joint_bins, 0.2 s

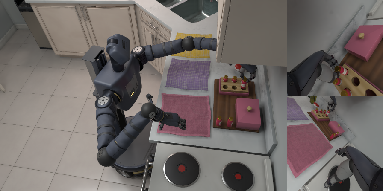R joints 95 60 -56 113 -85 90 -160, 469 -221 1082, 0 0 -100, 82 58 0, 96, tips 15 -12 123, 21 106 124, 4 106 125, -13 107 122, -28 104 102. L joints 101 29 -78 46 80 -72 7, 749 270 1041, 0 0 -100, -99 17 0, 11, tips 15 -31 124, 23 -60 125, 6 -54 124, -10 -43 56, -22 -42 51. Torso joints 572. Base. Camera 752 -866 2196, -35 54 -77, 90 42 -11

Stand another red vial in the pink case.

128 128 128 128 128 128 128 255 128 128 128 128 128 128 128 128 128 128 128 128 128 128 128 127 126 128 123 128 129 125 0 128 128 128 128 128 128 128 128 128 128 128 128 128 128 128 128 128 128 128
